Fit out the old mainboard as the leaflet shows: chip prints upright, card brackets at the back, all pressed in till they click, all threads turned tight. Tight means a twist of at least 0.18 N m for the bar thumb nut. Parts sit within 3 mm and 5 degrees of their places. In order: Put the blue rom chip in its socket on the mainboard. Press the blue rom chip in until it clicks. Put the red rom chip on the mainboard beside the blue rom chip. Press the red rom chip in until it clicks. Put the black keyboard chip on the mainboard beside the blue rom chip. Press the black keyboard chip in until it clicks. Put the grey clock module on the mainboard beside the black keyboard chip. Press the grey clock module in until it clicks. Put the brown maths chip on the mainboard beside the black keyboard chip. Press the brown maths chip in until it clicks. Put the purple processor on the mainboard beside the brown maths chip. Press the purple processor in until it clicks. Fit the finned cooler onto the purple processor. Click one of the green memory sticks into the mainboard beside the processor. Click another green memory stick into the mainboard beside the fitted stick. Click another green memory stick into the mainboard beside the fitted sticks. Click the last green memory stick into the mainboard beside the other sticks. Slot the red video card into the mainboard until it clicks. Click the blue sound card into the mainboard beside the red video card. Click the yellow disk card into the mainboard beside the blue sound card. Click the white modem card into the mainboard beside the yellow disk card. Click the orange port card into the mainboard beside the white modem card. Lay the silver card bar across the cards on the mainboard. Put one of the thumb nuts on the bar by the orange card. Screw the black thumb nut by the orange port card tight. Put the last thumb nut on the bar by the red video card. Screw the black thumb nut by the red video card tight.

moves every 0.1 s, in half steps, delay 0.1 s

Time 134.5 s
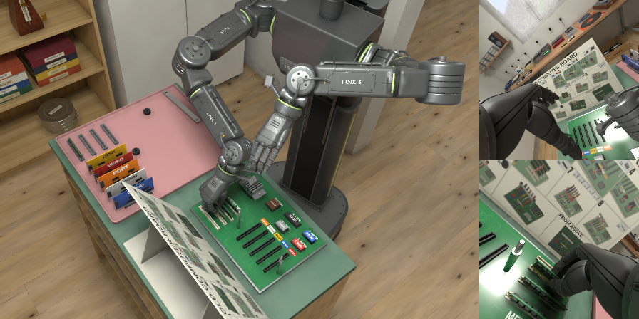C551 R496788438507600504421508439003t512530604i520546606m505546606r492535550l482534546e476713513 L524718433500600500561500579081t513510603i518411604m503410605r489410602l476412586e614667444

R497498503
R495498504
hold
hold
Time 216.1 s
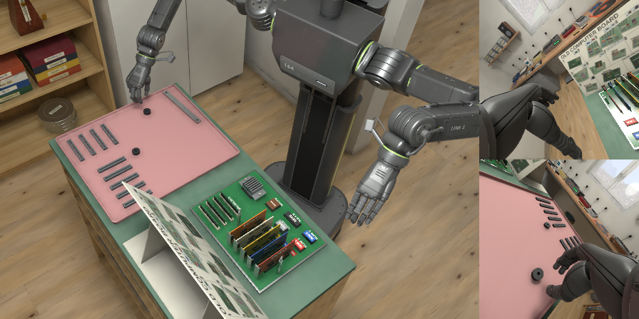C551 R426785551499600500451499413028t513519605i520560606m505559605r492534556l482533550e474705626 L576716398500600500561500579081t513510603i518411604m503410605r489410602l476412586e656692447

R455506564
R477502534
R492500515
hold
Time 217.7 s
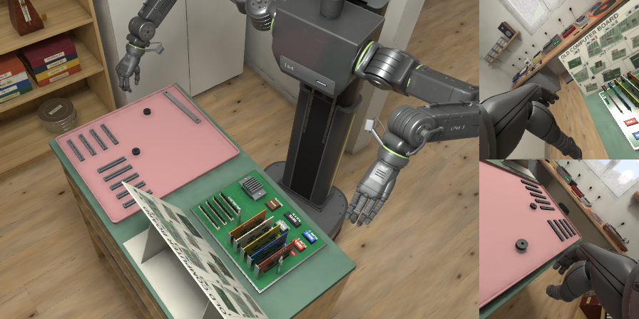C551 R419787561500600500446500416028t513519605i520560606m505559605r492534556l482533550e476705626 L576716398500600500561500579081t513510603i518411604m503410605r489410602l476412586e656692446

R506498498500500500500 B507530481
B510542475
B512552469
R505496496 B514559465
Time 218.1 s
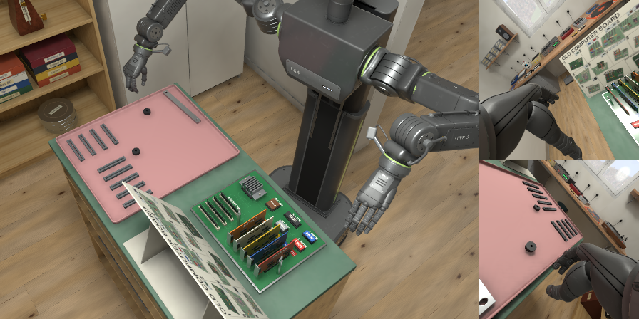C551 R428787560500600500441500419028t513519605i520560606m505559605r492534556l482533550e492705620 L576716388500600500565500576081t513510603i518411604m503410605r489410602l476412586e660692428

B515563462
B515564461
B515562462
B514557465
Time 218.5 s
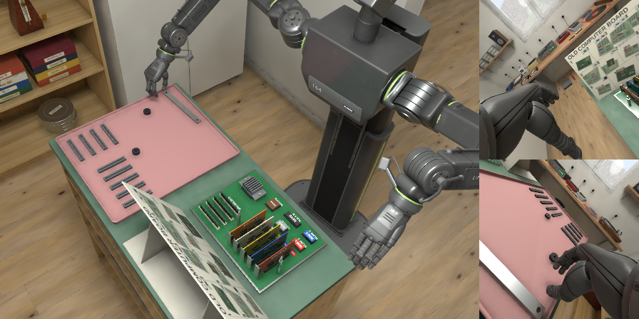C551 R447787555500600500433500426028t513519605i520560606m505559605r492534556l482533550e517705608 L575716367500600500573500568081t513510603i518411604m503410605r489410602l476412586e662692399

B512550470
B509540476
B506529483
B503516490
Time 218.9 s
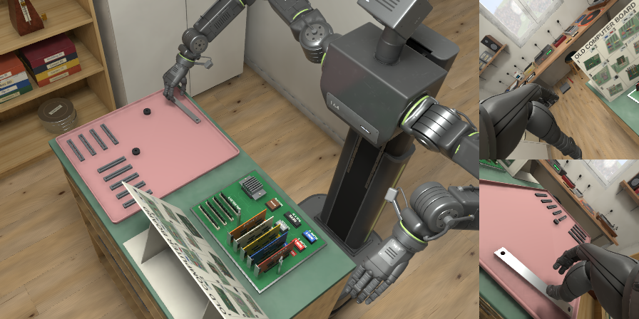C551 R460786549500600500427500432028t513519605i520560606m505559605r492534556l482533550e532705599 L572716352500600501579500562081t513510603i518411604m503410605r489410602l476412586e662692380

hold
hold
hold
hold
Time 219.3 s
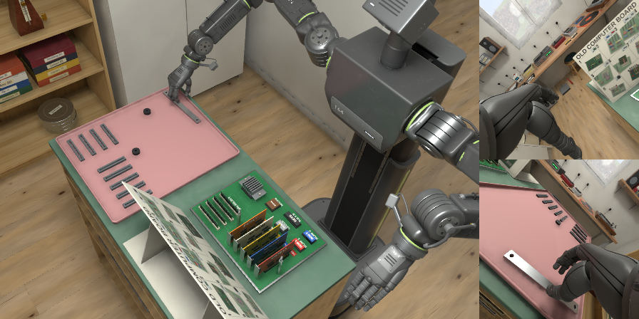C551 R462787550500600500426500433028t513519605i520560606m505559605r492534556l482533550e534705598 L571715352500600500579500561081t513510603i518411604m503410605r489410602l476412586e662692378

hold
hold
hold
hold
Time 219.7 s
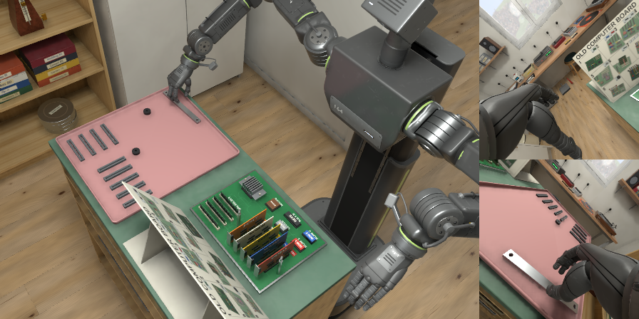C551 R462787549500600500426500433028t513519605i520560606m505559605r492534556l482533550e533705598 L571716351500600500579500561081t513510603i518411604m503410605r489410602l476412586e662692378

hold
hold
hold
R503516500
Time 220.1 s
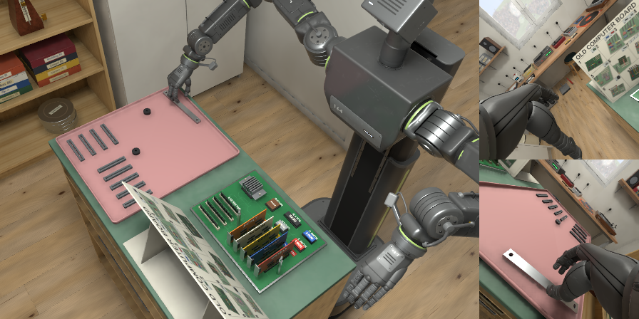C551 R462787550500600500426500433028t513519605i520560606m505559605r492534556l482533550e533705598 L571716351500600500579500561081t513510603i518411604m503410605r489410602l476412586e662692378

R501532502
R501534502
hold
hold
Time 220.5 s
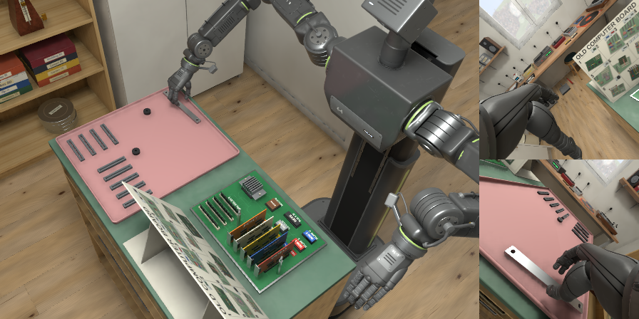C551 R462791550500600500426500433028t513519605i520560606m505559605r492534556l482533550e532706597 L571716351500600500579500561081t513510603i518411604m503410605r489410602l476412586e662692378

hold
hold
R500504500
R498510501
R498518501
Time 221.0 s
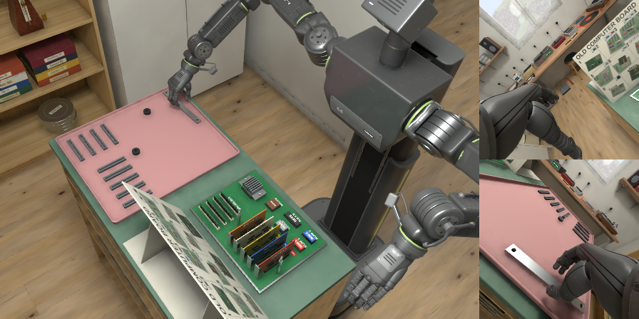C551 R462792550500600500426500433028t513519605i520560606m505559605r492534556l482533550e531707597 L571716351500600500579500561081t513510603i518411604m503410605r489410602l476412586e662692378

R500524500t500503500i500496500m500498500
R502524499t500506500i500494500m500495500
R503520500i500493500
R501512502t500505500i500493500m500495500
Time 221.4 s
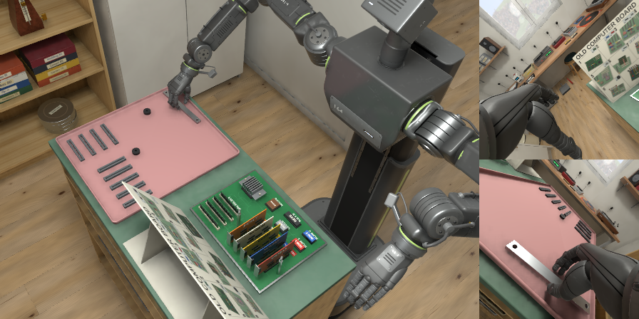C551 R461796550500600500426500433018t513524605i520554606m505555605r492534556l482533550e529708596 L571716351500600500579500561081t513510603i518411604m503410605r489410602l476412586e662692378

R501506502t500505500i500493500m500495500
Rt500500499i499499499m500495500
Rt500503499i499496499m500499500
Rt501508498i499495498m500499499r500500498l500500499
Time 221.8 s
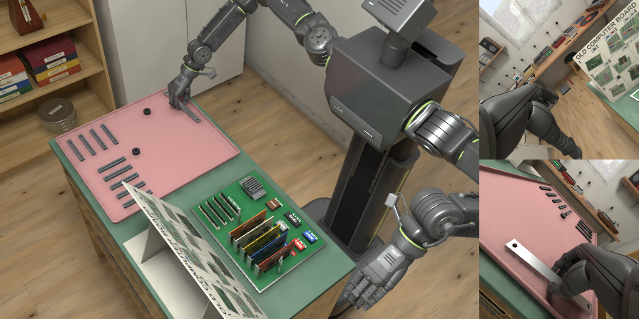C551 R461797550500600500426500433015t513524605i520551606m505552606r492534556l482533550e529708596 L571716351500600500579500561081t513510603i518411604m503410605r489410602l476412586e662692378

Rl500500498
Rt500507499r500500497
Rl501500498
Rr500500498l501501498
R503492500
R502482499
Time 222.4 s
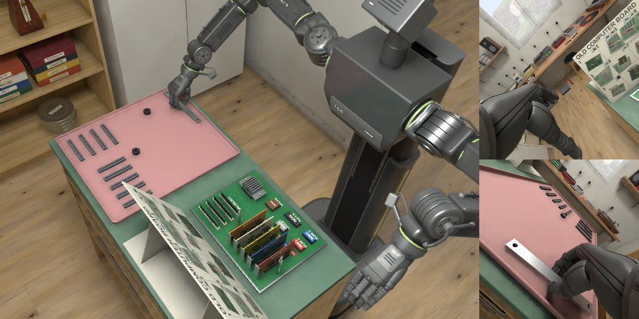C551 R461797550500600500426500433014t513525605i520551606m505552605r492534552l482534547e529708596 L571716351500600500579500561081t513510603i518411604m503410605r489410602l476412586e662692378

R505458490r500501498l500500499
R509438474
R520428438
R529432400
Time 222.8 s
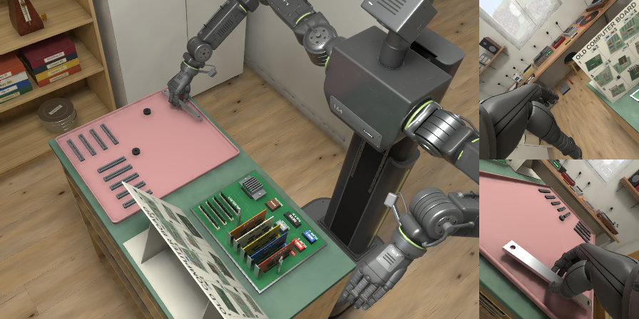C551 R462791548500600500426500433015t512525605i520551606m505553605r492535550l482534546e531705597 L571716351500600500579500561081t513510603i518411604m503410605r489410602l476412586e662692378

R538444368
R542454351t502507498i499496499m500498499
R544462344498502501500
R544464344497504503500
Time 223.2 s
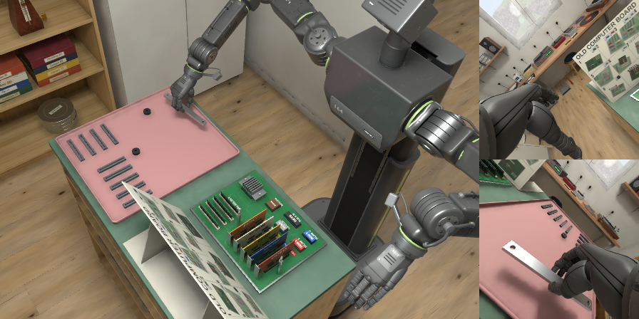C551 R468782528500600501426501433014t512525605i520551606m505553605r492535550l482534545e527707595 L571716351500600500579500561081t513510603i518411604m503410605r489410602l476412586e662692378

R546466343
R548466343497504503500
R551466343
R554466343498504501500e411554405
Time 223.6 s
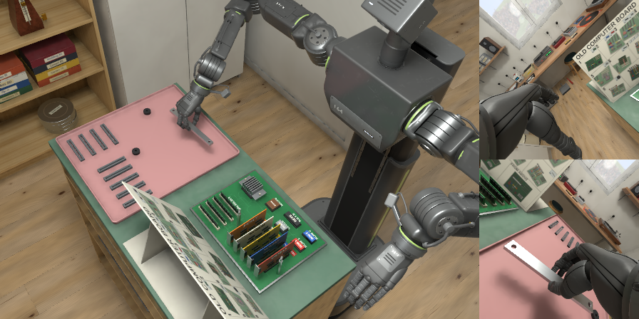C551 R475777504500600500425500434014t513525605i520552606m505553605r492535550l482534545e516714586 L571716351500600500579500561081t513510603i518411604m503410605r489410602l476412586e662692378

R558466345
R561464348498504501500
R566466351
R572466352497504503500e427528351
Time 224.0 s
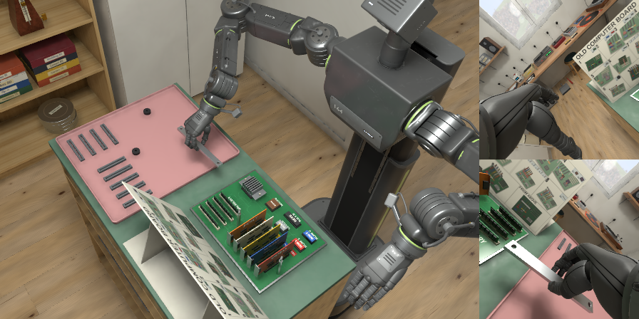C551 R483772479499600500423499436014t513525605i520552606m505553605r492535550l482534545e503722568 L571716351500600500579500561081t513510603i518411604m503410605r489410602l476412586e662692378

R576466353e434498337
R580464355e443466326
R583464358498502501500e456436320
R586464361e472414314
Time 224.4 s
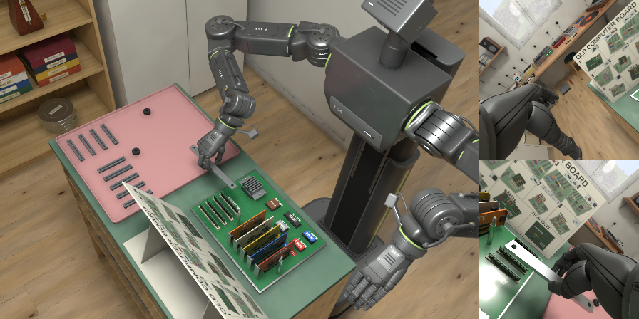C551 R495767456499600499422498437014t513525605i520552606m505553605r492535550l482534545e493720543 L571716351500600500579500561081t513510603i518411604m503410605r489410602l476412586e662692378

R588464364498504501500e495394313
R591464367e519384313
R589464368e544374317
R591468370500502503500e570376322
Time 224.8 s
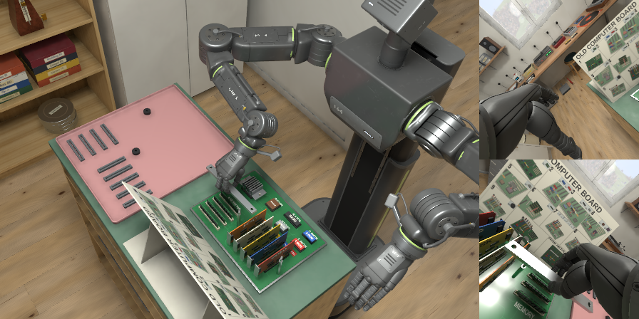C551 R509762434499600498421498438014t513525605i520552606m505553605r492535550l482534545e494703514 L571716351500600500579500561081t513510603i518411604m503410605r489410602l476412586e662692378

R586486374e586394334
R580512385498502501500e589438350
R559540416e568482390
R537556449
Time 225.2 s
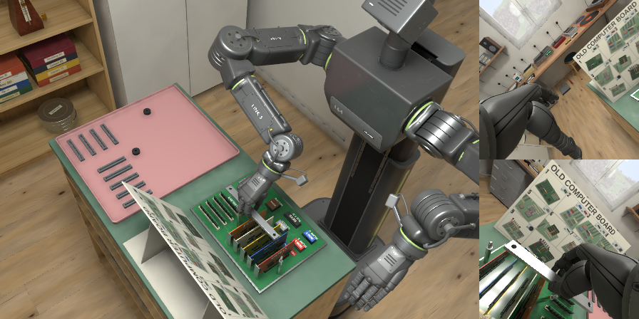C551 R522761415497600499421497439014t513525605i520552606m505553605r492535550l482534545e507691490 L572716351500600500579500561081t513510603i518411604m503410605r489410602l476412586e662692378

R518548479
R506530495
hold
R503504503498500501500
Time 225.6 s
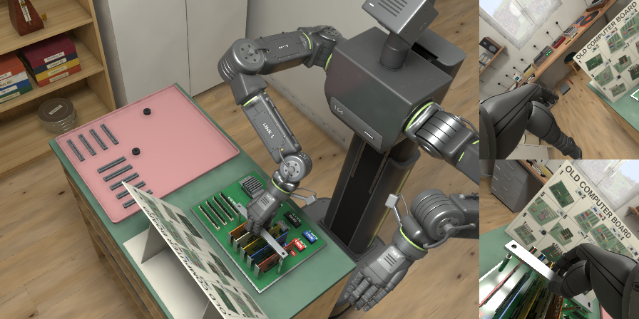C551 R525768410498600498421497439014t513525605i520552606m505553605r492535550l482534545e509694485 L571716351500600500579500561081t513510603i518411604m503410605r489410602l476412586e662692378

hold
hold
R500498503
hold
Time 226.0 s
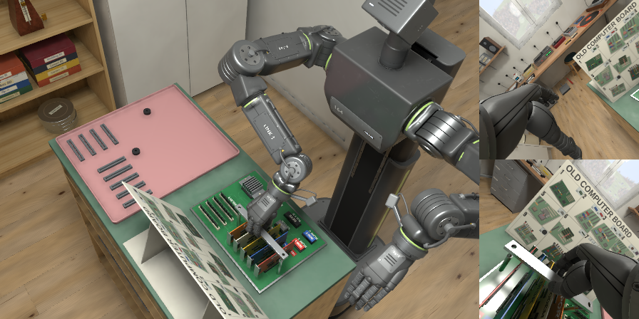C551 R526769410497600498421496439014t513525605i520552606m505553605r492535550l482534545e509694485 L572716351500600500579500561081t513510603i518411604m503410605r489410602l476412586e662692378

hold
hold
R498498504
hold
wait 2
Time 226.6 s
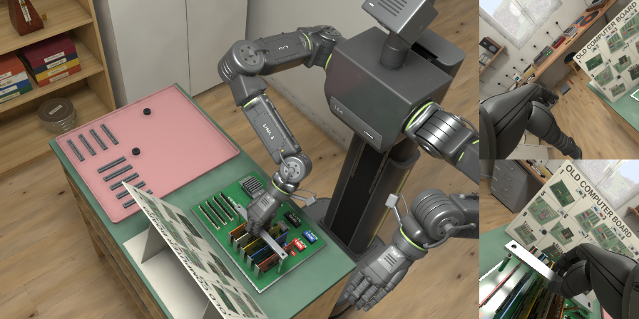C551 R525769410497600498421496439014t513525605i520552606m505553605r492535550l482534545e509694485 L572716351500600500579500561081t513510603i518411604m503410605r489410602l476412586e662692378

hold
R501500504500504497500
R501504504500506494500
R500508506
R498510504500504497500
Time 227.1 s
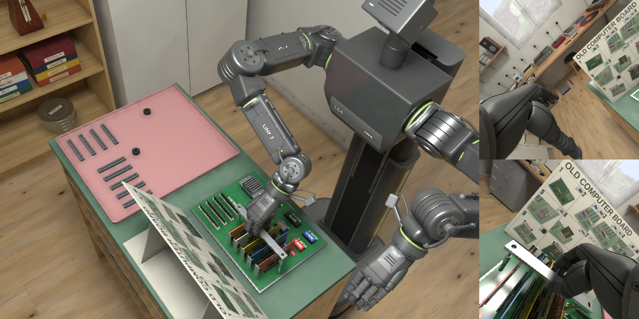C551 R525769410499600498419498441014t513525605i520552606m505553605r492535550l482534545e509695485 L572716351500600500579500561081t513510603i518411604m503410605r489410602l476412586e662692378

R500508503
hold
hold
hold
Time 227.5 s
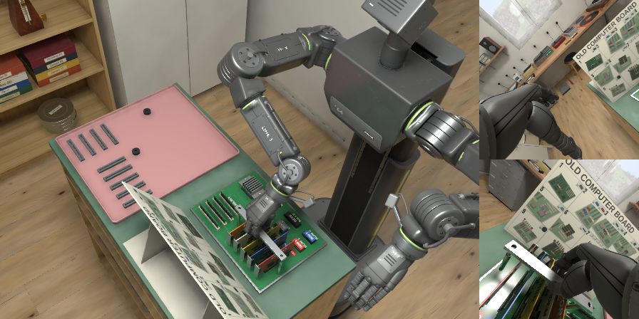C551 R525771410499600498419499442014t513525605i520552606m505553605r492535550l482534545e509695485 L572716351500600500579500561081t513510603i518411604m503410605r489410602l476412586e662692378

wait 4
R503500503
hold
hold
hold
R500508503
R500518503
R500524503
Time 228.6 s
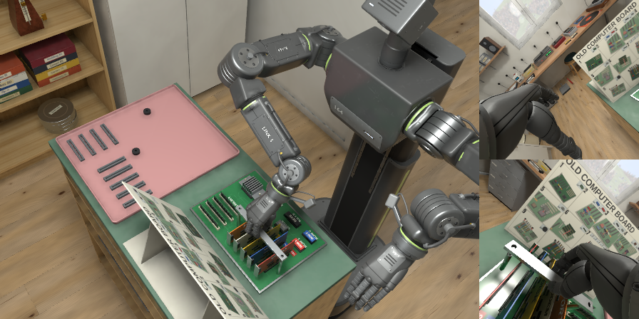C551 R525772410499600498419499442014t513525605i520552606m505553605r492535550l482534545e509696485 L572716351500600500579500561081t513510603i518411604m503410605r489410602l476412586e662692378

R501522504
R501514504
hold
hold
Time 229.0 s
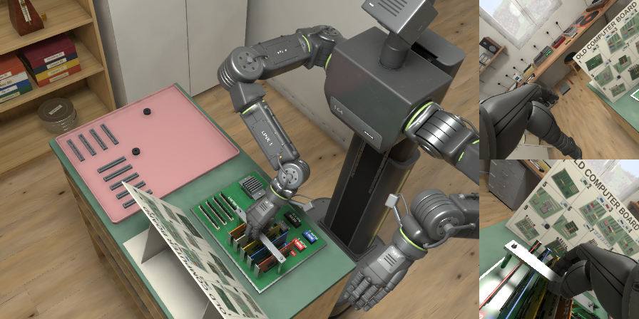C551 R525775410499600498419499442014t513525605i520552606m505553605r492535550l482534545e509698484 L571716351500600500579500561081t513510603i518411604m503410605r489410602l476412586e662692378

R500500503
hold
hold
Rt501505499i500497499
Rt500502500i500499500m500499500
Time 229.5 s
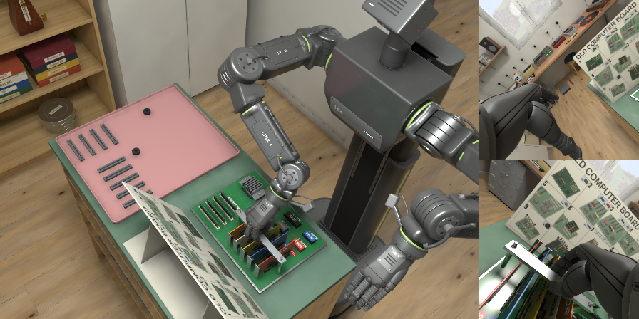C551 R525775410499600498419499442014t513525605i520552606m505553605r492535550l482534545e509699484 L572716351500600500579500561081t513510603i518411604m503410605r489410602l476412586e662692378

Rt500499500i500501500m500501500
Rt500499500i500501500m500502500
Rt500498500i500502500m500502500
Rt500498500i500503500m500503500
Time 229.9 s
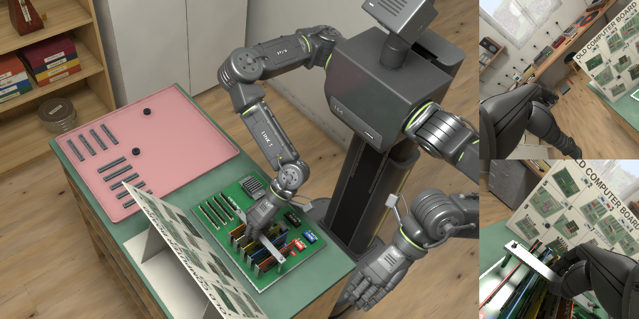C551 R525775410499600498419499442018t512523605i521553606m505554605r492535550l482534545e509698484 L572716351500600500579500561081t513510603i518411604m503410605r489410602l476412586e662692378

Rt500497500i499505500m500503500r500500501
Rr500499502l500499502
Rt500499500r500498503
Ri500500499l500499502
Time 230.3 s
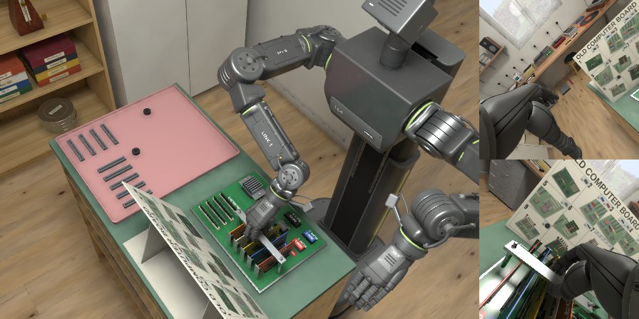C551 R525775410499600498419499442024t512521605i520558606m505557605r492534552l482533547e509698484 L572716351500600500579500561081t513510603i518411604m503410605r489410602l476412586e662692378

R501498504r500500502
R501488504l500500501
R500476506t500498500i500502500m500502500r500500501l500500501
R489462518t500494500i500506500m500506500r500500502l500500501e492472521
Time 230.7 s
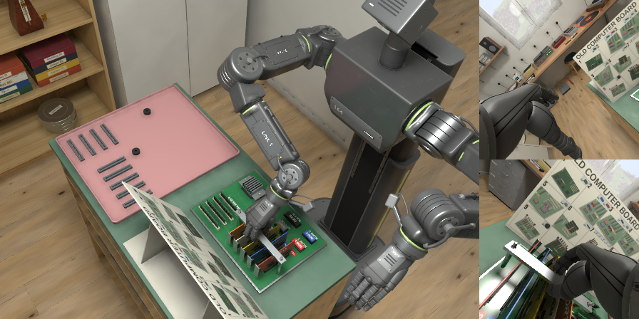C551 R525774411499600498419499442025t512520605i520558605m505558605r492533554l482533548e509698484 L572716351500600500579500561081t513510603i518411604m503410605r489410602l476412586e662692378

R475456538l501500502e480464541
R453466571500498500500e463466573
R432486602500494500500l500500501e449476603
R418504622500492500500e444488624
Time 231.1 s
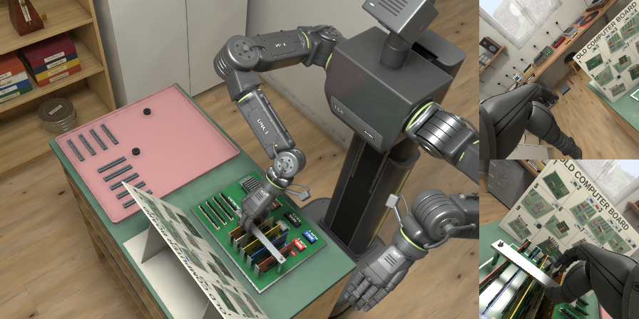C551 R520769419499600498419498441036t512515605i520563605m505563605r492533556l482533550e504693494 L572716351500600500579500561081t513510603i518411604m503410605r489410602l476412586e662692378

R412514633500492500500e445496641
R412518636502490499500e455502646
R412520636502490499500e460522663
R412520636502488499500e470544675
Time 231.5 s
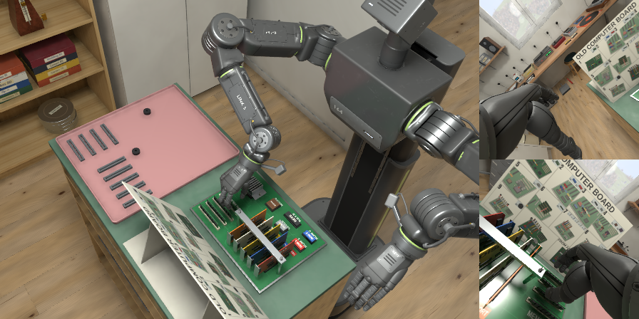C551 R505771439499600498423498437036t512515605i520563605m505563605r492533556l482532550e496693517 L571716351500600500579500561081t513510603i518411604m503410605r489410602l476412586e662692378

R410522637502488499500e484560685
R410522637503488500500e501566686
R410522637503488500500e520560674
R409522636501488502500e537556670
